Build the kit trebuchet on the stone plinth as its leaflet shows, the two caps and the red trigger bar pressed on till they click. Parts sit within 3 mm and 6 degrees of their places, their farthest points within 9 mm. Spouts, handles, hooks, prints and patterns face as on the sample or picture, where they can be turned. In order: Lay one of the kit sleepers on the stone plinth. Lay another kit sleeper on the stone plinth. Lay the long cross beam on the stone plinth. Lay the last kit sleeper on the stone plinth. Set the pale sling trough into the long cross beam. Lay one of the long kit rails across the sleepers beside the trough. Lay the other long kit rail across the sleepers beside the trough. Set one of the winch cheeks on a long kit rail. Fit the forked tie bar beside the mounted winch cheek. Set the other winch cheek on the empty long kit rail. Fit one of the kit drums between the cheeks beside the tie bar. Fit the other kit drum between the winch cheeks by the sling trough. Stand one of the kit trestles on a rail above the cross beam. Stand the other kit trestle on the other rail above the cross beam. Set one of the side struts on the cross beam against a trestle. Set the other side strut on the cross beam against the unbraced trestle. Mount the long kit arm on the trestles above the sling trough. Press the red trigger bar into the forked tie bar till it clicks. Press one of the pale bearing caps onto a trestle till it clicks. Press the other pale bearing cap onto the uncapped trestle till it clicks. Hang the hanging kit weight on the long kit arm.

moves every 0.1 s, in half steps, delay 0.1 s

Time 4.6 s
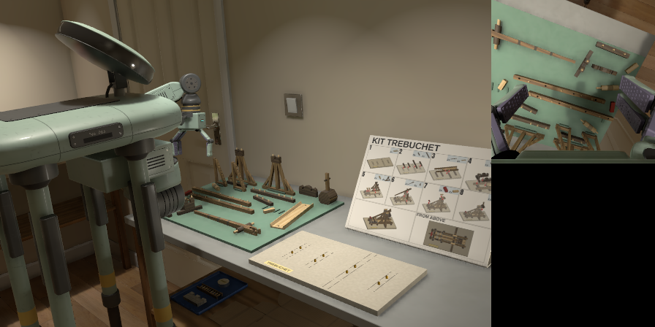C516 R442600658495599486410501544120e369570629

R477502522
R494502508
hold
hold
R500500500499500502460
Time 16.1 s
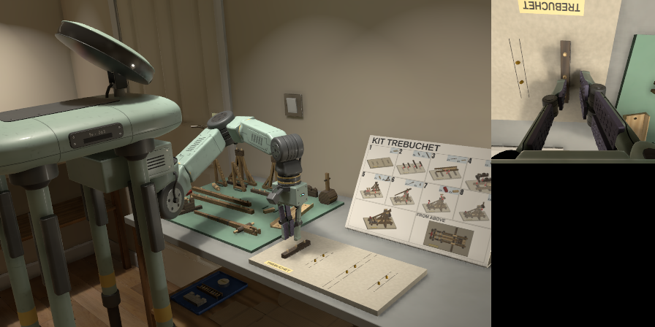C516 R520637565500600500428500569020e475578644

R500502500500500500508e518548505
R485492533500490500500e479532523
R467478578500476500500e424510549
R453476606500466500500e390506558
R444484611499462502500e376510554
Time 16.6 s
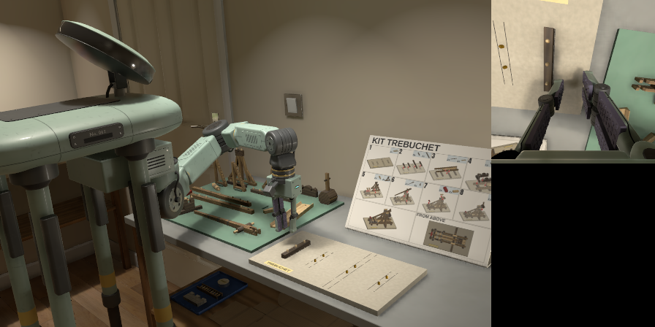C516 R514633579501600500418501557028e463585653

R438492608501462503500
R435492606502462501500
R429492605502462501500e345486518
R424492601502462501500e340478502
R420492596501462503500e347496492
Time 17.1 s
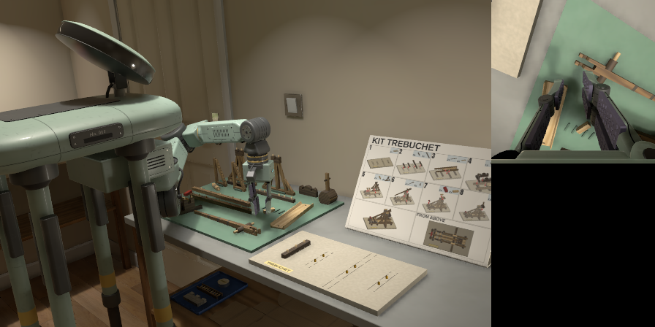C516 R496631606501600500403501526028e424585660

R414492593499462502500e345492473
R411492587499462502500e346486458
R406490583502462501500e358498448
R403492576502462501500e363488430
R399492574502462501500e370490420
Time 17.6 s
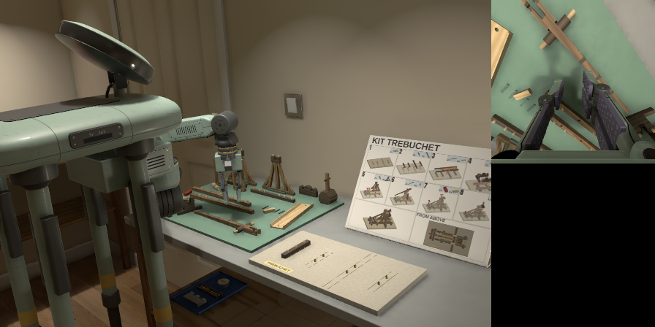C516 R472629629501600500400501491028e384584648

R394490567501462503500e389510423
R390492565499462502500e401542430
R389494560500462500500e412548426
R386494556502462501500e420536419
R385498549501464503500
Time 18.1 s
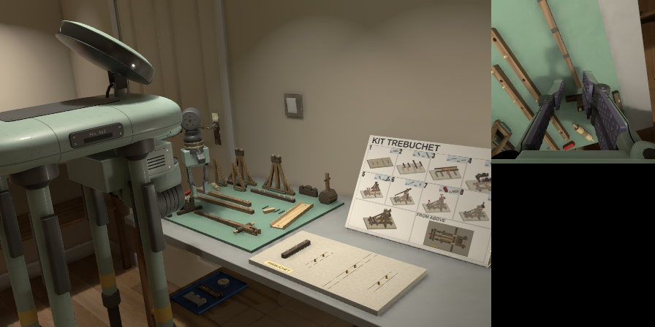C516 R442627645501600500409501457028e358592626

R382508546501466503500
R387522541501468503500
R400536532501472503500
R420538524501478503500e471546447
R444534517500484500500e487556473
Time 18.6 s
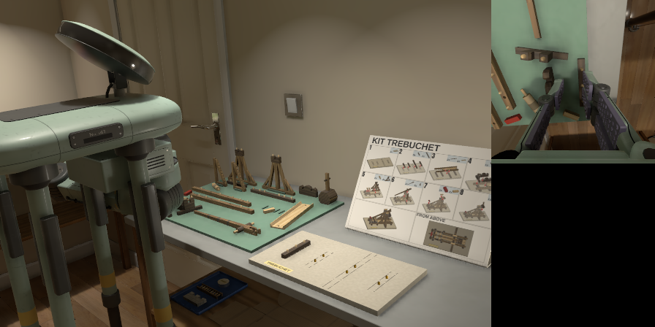C516 R415633654500600500424500435028e345603607

R470522511500490500500e496548491
R489510504e500524500
R500500500501500503500
hold
R502502501
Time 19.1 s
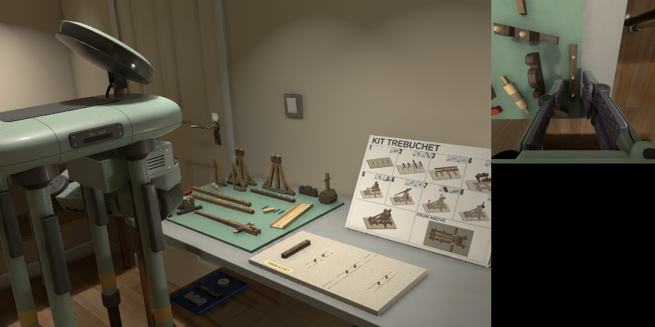C516 R411636656500600500427500431028e344609605

R502510501
R502520501500502500500
R500532500e504536502
R500540500e504542500
R500536500e506538501
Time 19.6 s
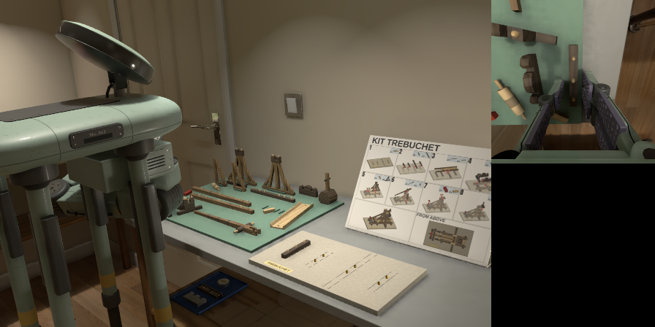C516 R411642656500600500427500432028e345615605

R500528500e504536500
R500516500502500501500e505526503
hold
hold
R500500500500500500472
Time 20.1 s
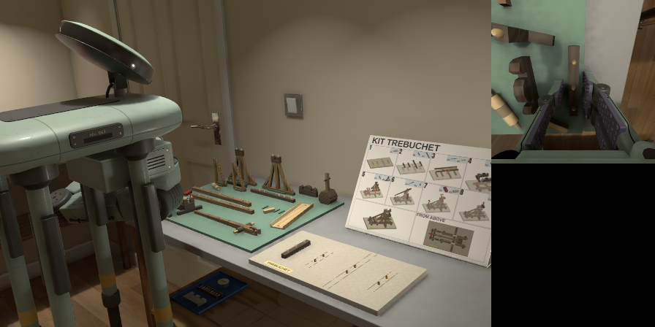C516 R411646656500600500427500432028e345620605

hold
hold
hold
hold
hold
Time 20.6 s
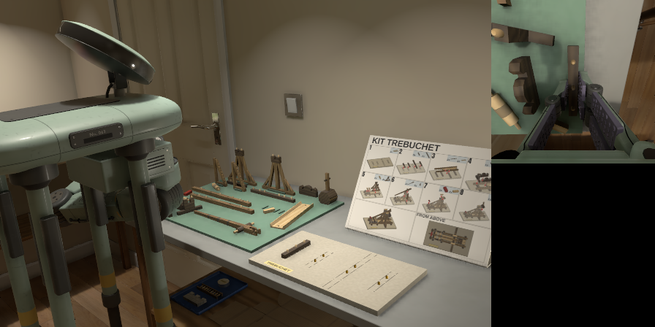C516 R411646656500600500427500432014e345620605

hold
R500496500
R500490500e496478498
R500476500e497462501
R500460500e494454499
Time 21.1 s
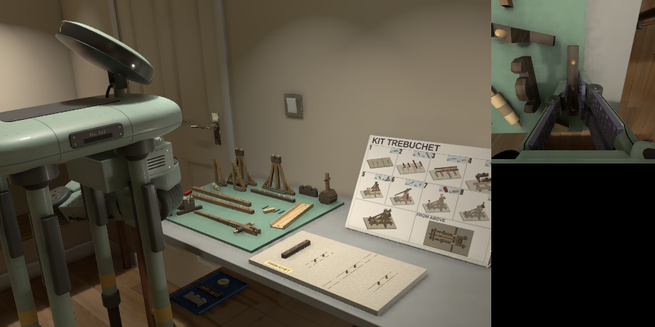C516 R411644656499600500427500432013e345619605

R500454500e500452504
R500456500e500460504
R500470500
R500486500
hold
